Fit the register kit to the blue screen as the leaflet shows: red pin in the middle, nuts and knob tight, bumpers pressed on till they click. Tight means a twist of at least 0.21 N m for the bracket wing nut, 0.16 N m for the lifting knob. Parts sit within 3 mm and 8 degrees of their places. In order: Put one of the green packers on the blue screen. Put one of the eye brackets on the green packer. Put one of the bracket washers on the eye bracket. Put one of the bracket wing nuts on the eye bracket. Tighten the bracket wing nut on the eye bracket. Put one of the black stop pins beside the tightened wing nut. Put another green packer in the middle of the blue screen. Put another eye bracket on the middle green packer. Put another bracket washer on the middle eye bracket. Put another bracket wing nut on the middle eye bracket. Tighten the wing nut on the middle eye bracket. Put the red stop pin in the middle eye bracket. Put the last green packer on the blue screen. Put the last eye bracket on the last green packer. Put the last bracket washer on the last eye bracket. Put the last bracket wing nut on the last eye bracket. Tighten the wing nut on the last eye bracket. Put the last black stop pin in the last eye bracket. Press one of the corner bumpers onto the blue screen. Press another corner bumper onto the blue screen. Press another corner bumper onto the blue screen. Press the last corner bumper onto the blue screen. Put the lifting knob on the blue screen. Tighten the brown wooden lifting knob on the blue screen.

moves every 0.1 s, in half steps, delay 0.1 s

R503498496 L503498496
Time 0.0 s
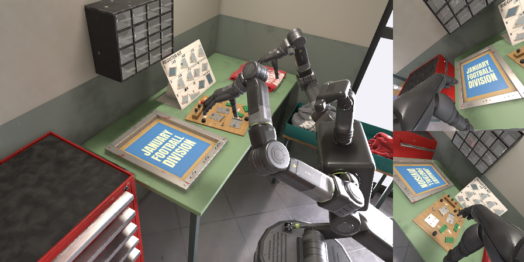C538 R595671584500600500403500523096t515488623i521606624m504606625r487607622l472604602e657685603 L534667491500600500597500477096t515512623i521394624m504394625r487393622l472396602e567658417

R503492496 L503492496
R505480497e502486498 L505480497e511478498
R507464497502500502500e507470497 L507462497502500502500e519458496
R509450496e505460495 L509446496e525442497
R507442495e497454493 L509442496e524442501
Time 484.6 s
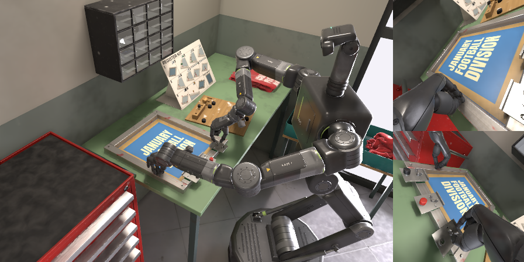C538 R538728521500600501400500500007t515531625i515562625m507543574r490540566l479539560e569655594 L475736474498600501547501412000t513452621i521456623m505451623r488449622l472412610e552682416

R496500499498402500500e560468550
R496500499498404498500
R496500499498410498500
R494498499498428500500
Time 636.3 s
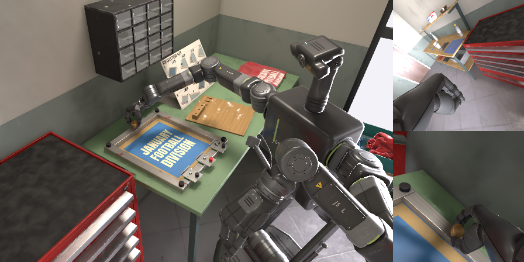C538 R433732553500600499412500547026t514527624i524567625m507569625r490541557l479541552e527659568 L530646341500600500587500549000t513451621i521455623m505450625r488449622l472412610e612641328

R502496500502600498500r499501499l500501499
R504496501500602498500
R504496501500602498500
R504496501500600498500
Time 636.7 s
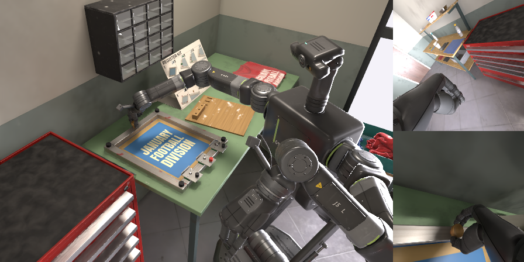C538 R433732553499600499459500591026t515526624i524567626m507569625r490542556l478542551e517661559 L530646341500600500587500549000t513451621i521455623m505450625r488449622l472412610e612641328

R504496499500596498500
R506496499500588498500
R504496499500580498500
R506496499500560498500t502517495i498490497m499492497r500501499
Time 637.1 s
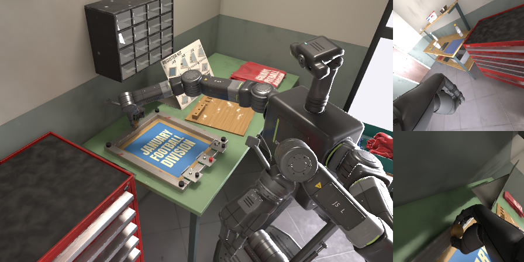C538 R433732554500600499519501598026t516526624i524567626m507568625r490542556l478542551e506665543 L530646341500600500587500549000t513451621i521455623m505450625r488449622l472412610e612641328

Rt502514497i498491498m499494498
R504496499502508500500t502515497
R504496499t501517495i498489497m500493497
Rt501520494i498488496
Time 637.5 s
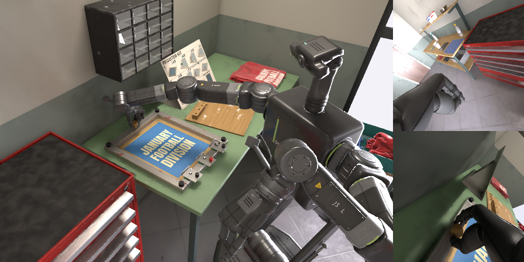C538 R433732554500600500538500592027t516526625i524567626m506567625r490543555l478542551e501667533 L530646341500600500587500549000t513451621i521455623m505450625r488449622l472412610e612641328

Rt500515496i499491498m500494498
Rt500504500i500498500m500499500
Rt500499500i500501500m500501500
R504496499500496500500t500498500i499501500m500502500
R504498499500494500500t500498500i499502500m500502500
R502498500500492500500t500498500i500502500m500503500
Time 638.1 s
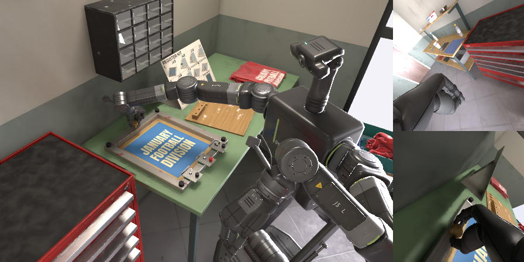C538 R433732553500600500538500593030t517524625i524569626m506569625r490543555l478542551e501667533 L530646341500600500587500549000t513451621i521455623m505450625r488449622l472412610e612641328

R502496500500484500500t500496500i500505500m500504501r500499502l500499501
R500496500500458500500t499497499i500504499m500503500r500498504l500499503e526480556
R502496500500430500500r500498507l501498506
R504498501498412500500t499499500i500500499l501499504
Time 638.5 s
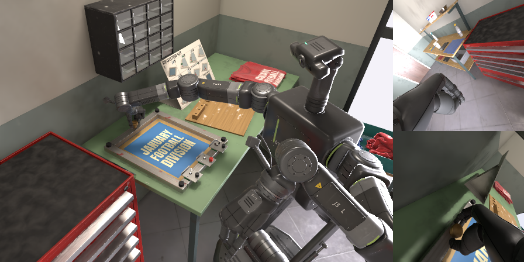C538 R433732553500600500526499597037t516521625i524573626m506573625r490542557l478541552e503666538 L530646341500600500587500549000t513451621i521455623m505450625r488449622l472412610e612641328

R504496499498406500500t499500500
R502496498500404500500i500499500r500500502l500500502
R503496496500404502500r500500502
R502498498500402502500r500500502
